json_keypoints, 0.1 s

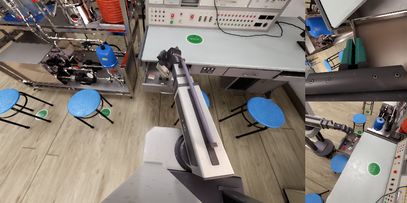R 643 176 72, 56 41 -73, -24 -76 -61, 4. Camera 19 176 597, 47 4 -88, 9 -100 0
{"arm": {"points": [576.7, 127.2, 159.6, 646.3, 184.8, 79.7, 640.5, 166.9, 65.3]}}

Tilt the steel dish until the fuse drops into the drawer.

{"arm": {"points": [602.1, 92.2, 161.1, 669.9, 154.3, 83.3, 660.7, 143.5, 69.2]}}
